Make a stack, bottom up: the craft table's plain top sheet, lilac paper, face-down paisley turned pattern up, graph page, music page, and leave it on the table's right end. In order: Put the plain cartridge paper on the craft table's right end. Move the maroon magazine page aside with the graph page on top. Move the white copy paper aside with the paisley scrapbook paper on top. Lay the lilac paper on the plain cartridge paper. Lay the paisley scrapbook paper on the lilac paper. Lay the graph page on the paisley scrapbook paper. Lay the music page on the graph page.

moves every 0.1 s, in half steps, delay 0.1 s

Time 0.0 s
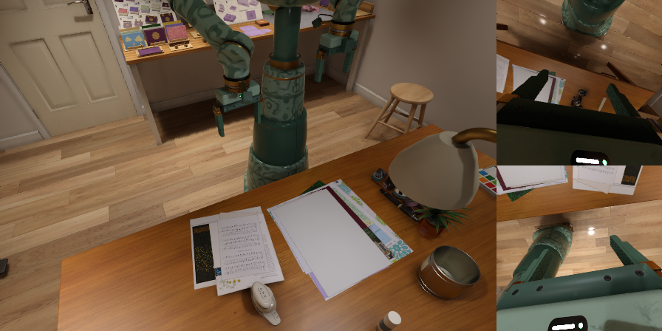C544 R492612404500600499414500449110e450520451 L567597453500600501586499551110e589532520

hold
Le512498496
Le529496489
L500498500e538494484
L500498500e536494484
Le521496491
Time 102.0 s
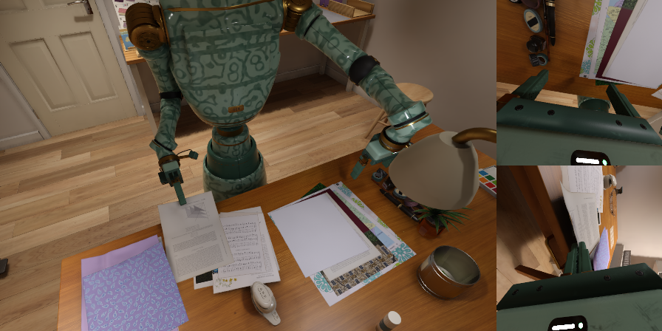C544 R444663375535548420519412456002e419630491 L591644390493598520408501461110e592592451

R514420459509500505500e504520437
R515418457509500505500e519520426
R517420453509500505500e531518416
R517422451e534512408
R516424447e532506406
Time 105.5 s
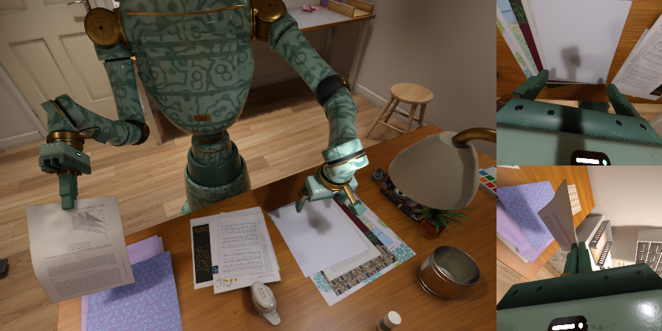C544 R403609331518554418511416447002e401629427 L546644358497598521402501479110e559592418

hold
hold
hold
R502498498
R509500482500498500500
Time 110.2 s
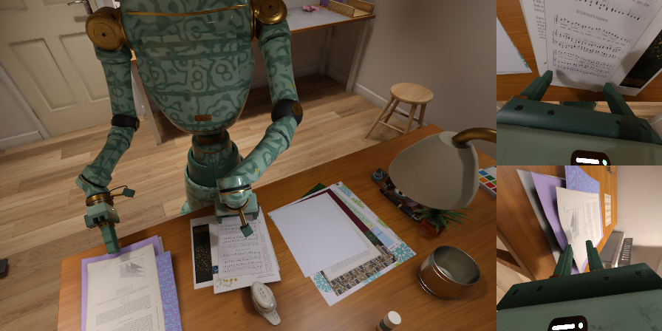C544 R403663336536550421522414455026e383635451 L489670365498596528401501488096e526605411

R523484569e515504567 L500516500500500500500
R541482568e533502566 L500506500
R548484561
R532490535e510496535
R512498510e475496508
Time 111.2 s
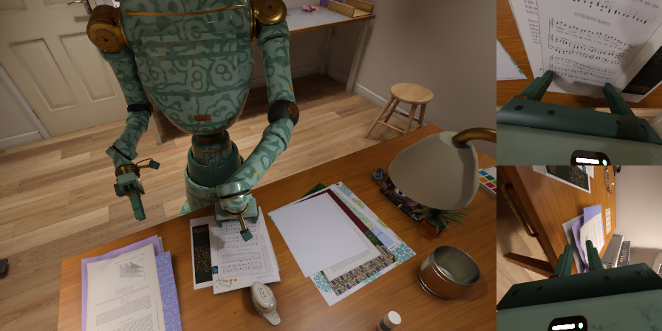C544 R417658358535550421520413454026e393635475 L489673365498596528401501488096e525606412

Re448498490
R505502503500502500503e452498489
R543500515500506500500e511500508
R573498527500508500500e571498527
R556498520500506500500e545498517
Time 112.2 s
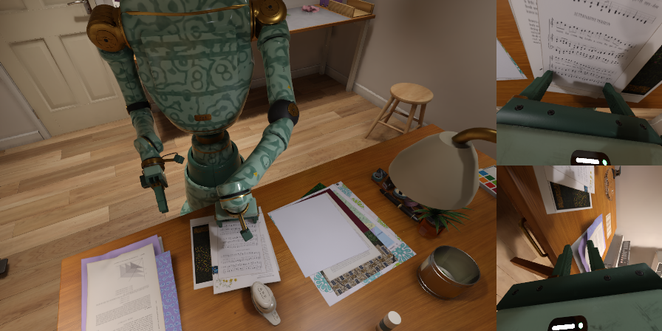C544 R434658365528550418517413453029e388634475 L489673365498596527401501488096e525606412

R547500517e532500507
Re475504484
R498500500e451504471
R517500507500502500500e474502476
R558500521500508500500e537500502
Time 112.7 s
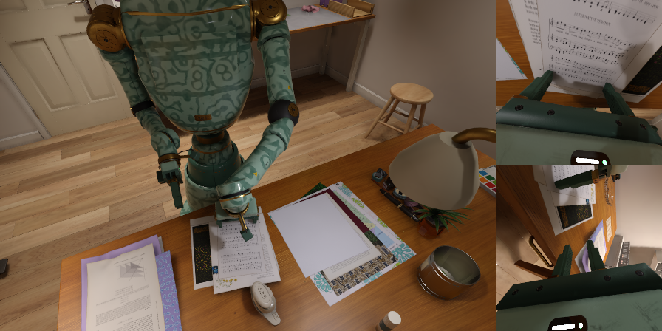C544 R444658368525550417515413452029e391635474 L489673365498596527401501488096e525606412

R569498526500508500500e561500513
R541498516500504500500e515502492
Re468506467
R498502500500500500503e457504458
R528500510500504500500e501502478
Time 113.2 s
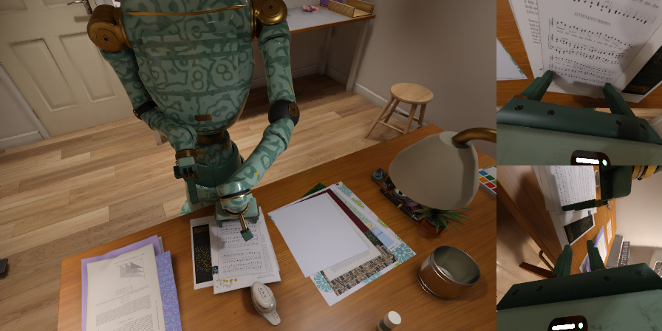C544 R455658372521550416513413452029e394635471 L489673365498596527401501488096e524606412

R569498524500508500500e561498504
R565498524500506500500e553500500
R528500512e500504472
Re468506452
R509500505502502500500e481502456 L500504502500500500495
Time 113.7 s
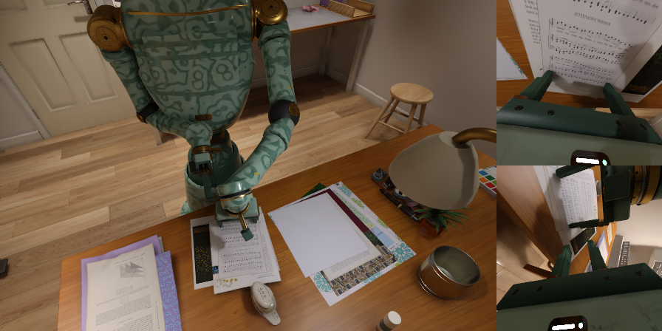C544 R466658376518550415510413451032e399636467 L489673365497596527401501488096e524606412

R549500519500506500500e533498477
R573500525500508500500e559496478
R547498517500506500500e529498463
Re493500453
R498502500e480498449 L500504502500500500496
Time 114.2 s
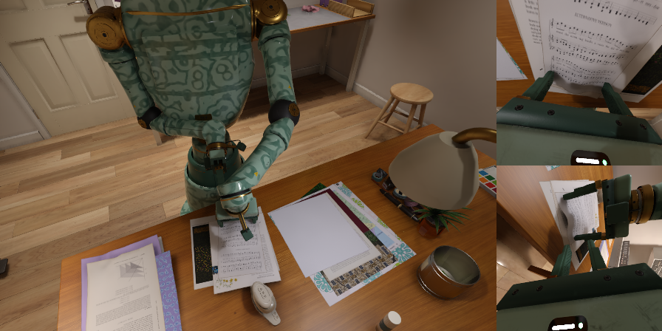C544 R476658380514550414508413451032e403636457 L489673365497596527401501488091e525606412

R518508501500502502500e508496460
R551516502500506502500e551492478 L502504502502498500493
R554522496502506500500e556488481
R531528481 L502504502500500500500
R509524478
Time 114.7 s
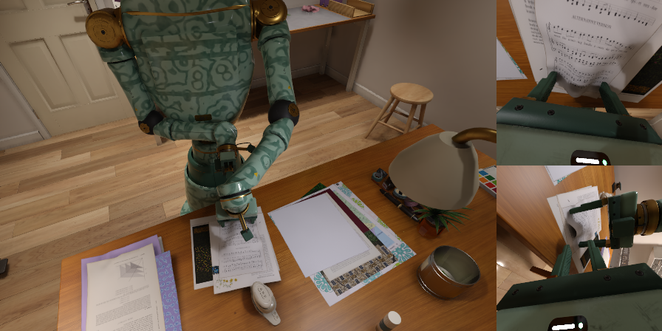C544 R484662380510550414506413451032e409634448 L489673365497596528401501487081e524606412

hold
hold
R502500500
R503502491
R503504483e502496477
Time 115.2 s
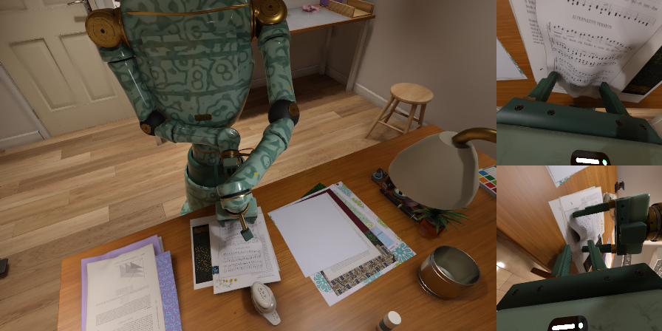C544 R486665377511550414506414450032e411633445 L489673365497596527401501488081e525606412

R504506477
R504504475
R503502481
R500502488
R499502494
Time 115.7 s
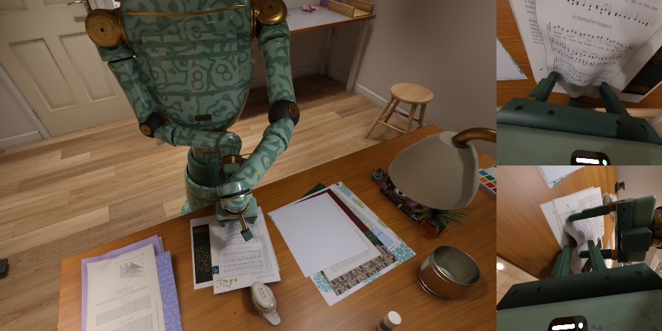C544 R487666371511550414506414450032e412632440 L489673365497596527401501488081e525606412

hold
R500500500
hold
R502500498
R505500491
R506502485
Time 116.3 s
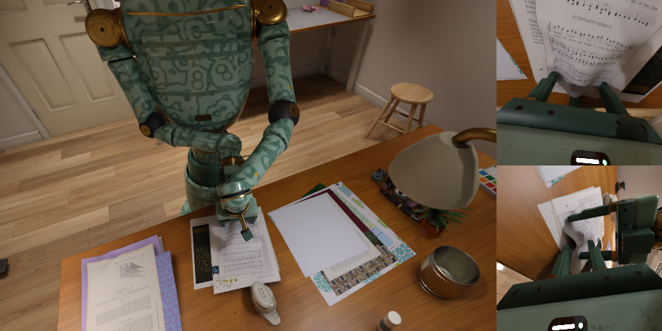C544 R487666370511550414506414450032e413632440 L489673365497596527401501488081e525606412

R505504481
R505502479
R503502481
R502500486 L500502502500500500511
R500500490 L500494502
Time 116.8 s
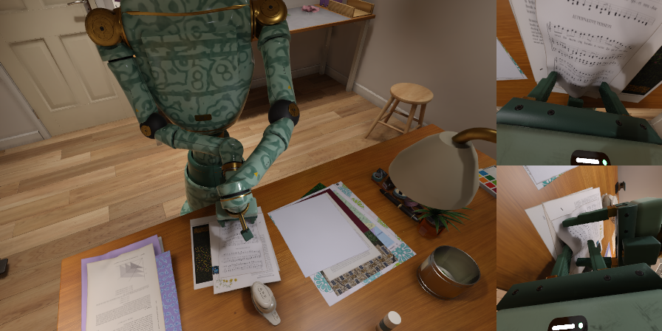C544 R488667365511550414506414450032e415630436 L489673365497596527401501488081e525606412

R501498494 L502484500500500500518
L505466491
R502498498 L512452484500500500504
R500496498 L540446486
R500496498498500500484 L571446489
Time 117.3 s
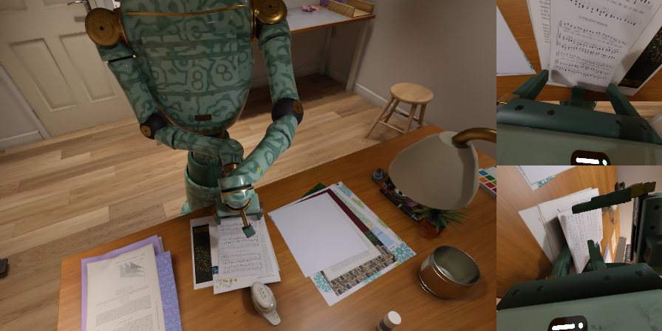C544 R488667363511550414506414450032e415630435 L492665362497596527401501488110e527604410

R500500502 L588452494
R501504504500500500484 L597456501
R499506504 L597458501
R499506506 L597458501
R499504504 L598460503
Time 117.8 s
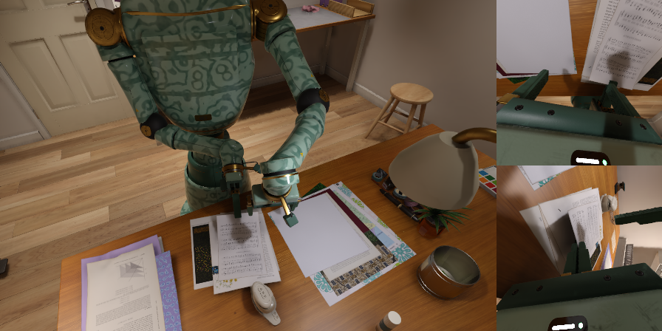C544 R488667364511550414506413450002e415630435 L517652361497596527401501488110e545598412

L593460501
L575468500
R500496500 L553478502
R500482498502500502500 L529488502
R499462496504500501500 L508496501
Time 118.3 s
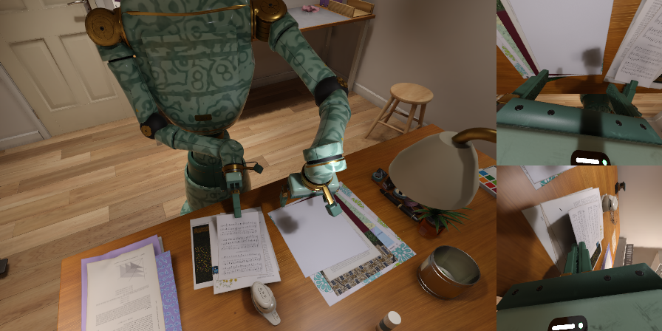C544 R488667364511550414506414450002e415630436 L537644361497596527401500488110e557592416

R501438492506500501500
R500420488508500501500e506494489
R498414484508500501500e506488475
R495412483506502501500e509486470
R495410481e514486475
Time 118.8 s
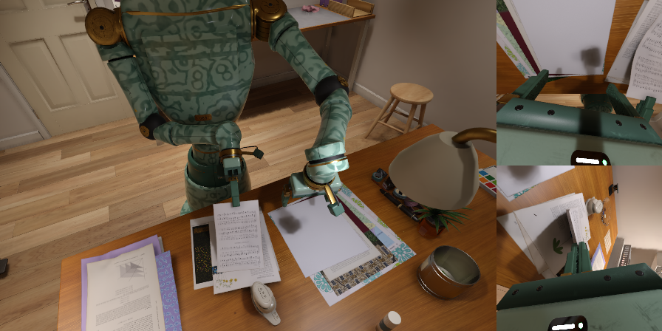C544 R488648361511556418507417444002e416628433 L538644361497596527401501488110e558591416

R493410479498500500500
R488412478
R486418478496500501500
R489434483
R492454489498502498500e505488479
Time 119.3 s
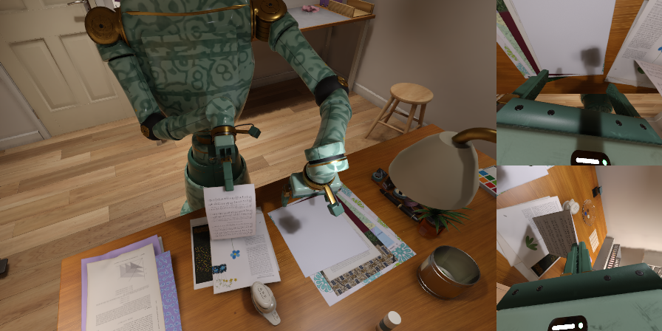C544 R485624355511555417507417445002e420625428 L538644361497596527401501488110e558591416

R495476493
R498494498498500500500
hold
hold
R500498500
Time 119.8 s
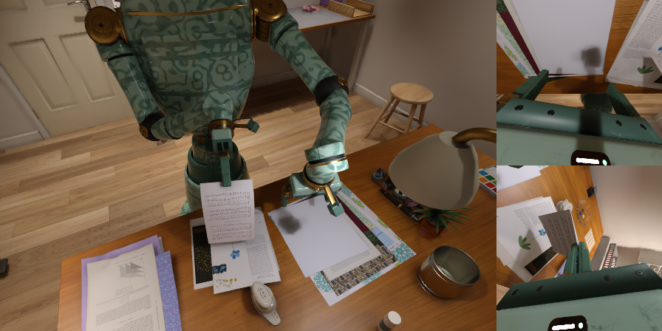C544 R485620354510554417507416446002e420623425 L538644361497596527401501488110e558591416

hold
hold
hold
hold
hold
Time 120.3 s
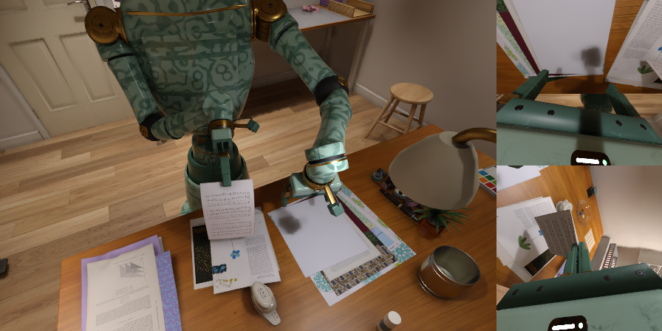C544 R485620354510554417507416446002e420623425 L538644361497596527401501488110e558591416

hold
hold
R484498486500498500500
R466496467500494500500
R449496449502488500500
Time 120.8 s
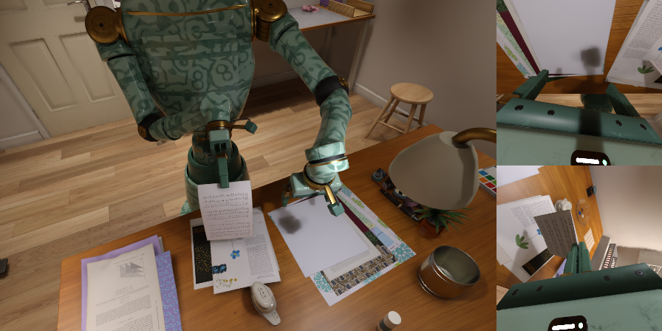C544 R482620351511554417508416446002e419623424 L538644361497596527401501488110e558591416

R435494437502486500500
R431494432500486500500
R431494432500486500500
R431494432500486500500
R432496430500486500500
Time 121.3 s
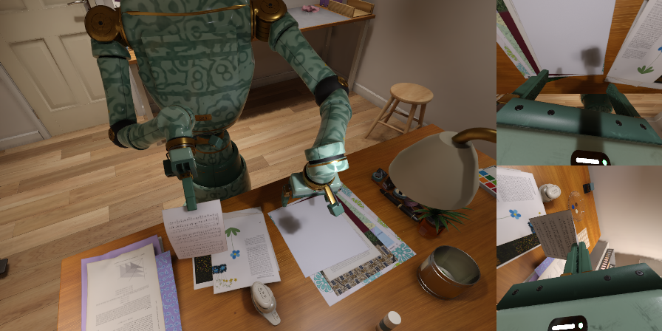C544 R464618333522555419514416447002e401621414 L538644361497596527401501488110e558591416

R434498427500486500500
R434500425500488500500
R435502423500490500500
R439504423500492498500
R441506422498494498500
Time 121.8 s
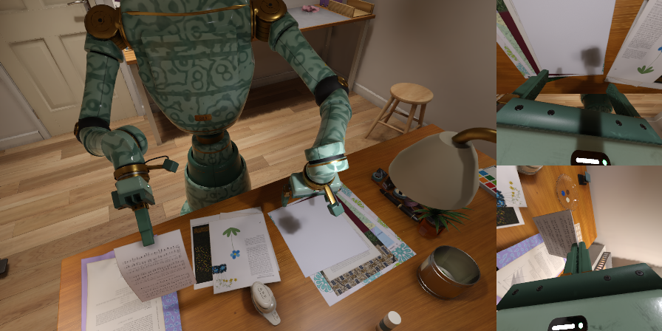C544 R448618314530555422520416449002e383612405 L538644361497596527401501488110e558591416

R443510422498494500500
R440518430498494500500
R439526447498494500500
R448540490
R458552531
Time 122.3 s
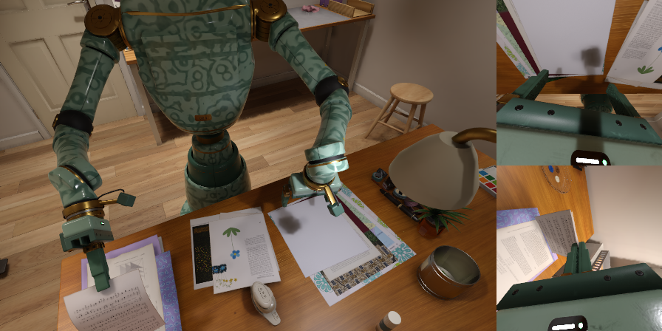C544 R431622294536553423522415452002e376603399 L538644361497596527401501488110e558591416

R466556554
R471552561
R472550565500498498500
R472548565
R473550561
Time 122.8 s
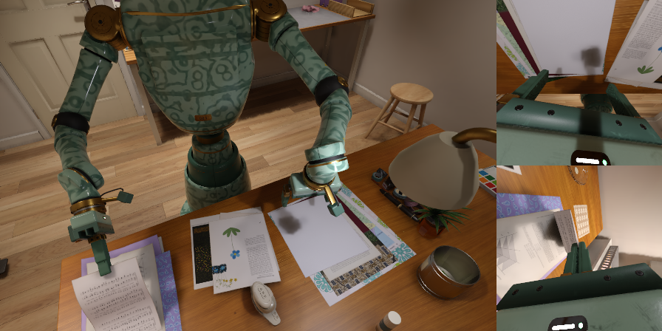C544 R420637309536552423522415453002e364611411 L538644361497596527401501488110e558591416

R475556557498500500500
R478562552498500498500
R479566546
R484564537
R488560528498500500500
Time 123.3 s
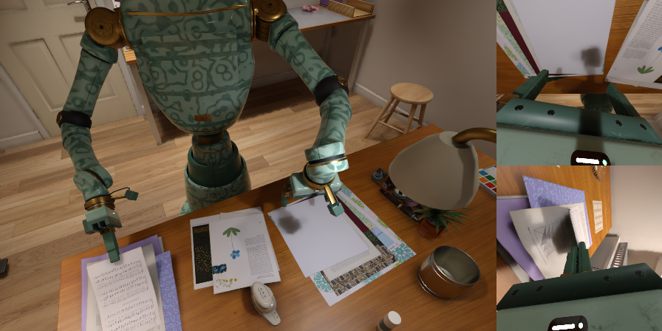C544 R414654324537551422522414454002e356617426 L538644361497596527401501488110e558591416

R493550519
R494540513
R497522507
hold
hold
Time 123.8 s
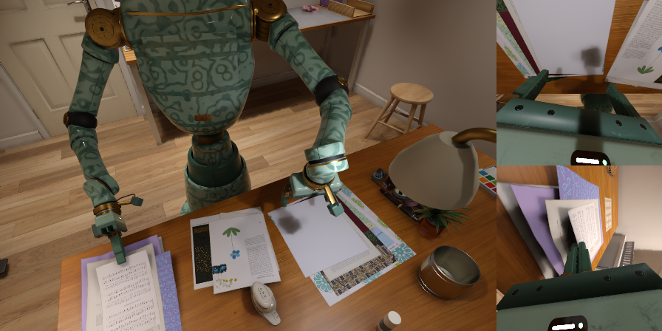C544 R412664327537550422522414455002e357620431 L538644361497596527401501488110e558591416

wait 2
R502492498500500498524
R500484498
R492486515
R483492535
R477494548
